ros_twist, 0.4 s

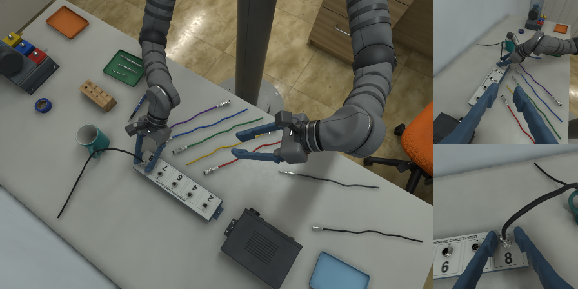R 686 -285 62, 65 -29 -71, -41 -91 0, 34. L 652 30 292, 2 -80 -60, -99 8 -14, 30. Camera 869 40 897, -32 -11 -94, -18 98 -5

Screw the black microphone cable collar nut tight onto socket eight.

right_twist: {linear: {x: 0.000, y: -0.001, z: 0.001}, angular: {x: 0.00, y: 0.00, z: 0.00}}
right_gripper: {position: 0.012}
left_twist: {linear: {x: 0.000, y: 0.000, z: 0.000}, angular: {x: 0.00, y: 0.00, z: 0.00}}
left_gripper: {position: 0.030}
